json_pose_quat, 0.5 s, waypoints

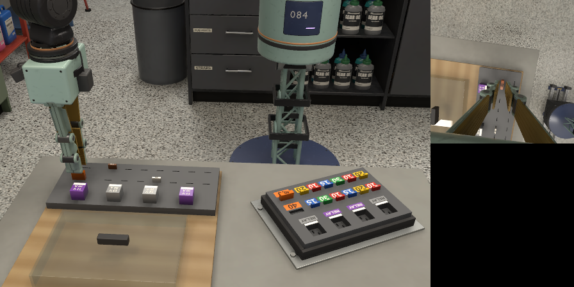R 921 -549 78, 0 0 -100, -100 1 0, 20. Base. Camera 1729 -198 659, -84 -5 -55, -6 100 0
{"arm": {"position": [0.921, -0.549, 0.078], "rotation": [0.000, 0.705, -0.709, 0.000], "gripper": 0.020}, "base": [0.000, 0.000, 0.000]}

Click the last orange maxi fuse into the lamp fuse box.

{"arm": {"position": [0.921, -0.549, 0.058], "rotation": [0.001, 0.705, -0.709, 0.001]}}
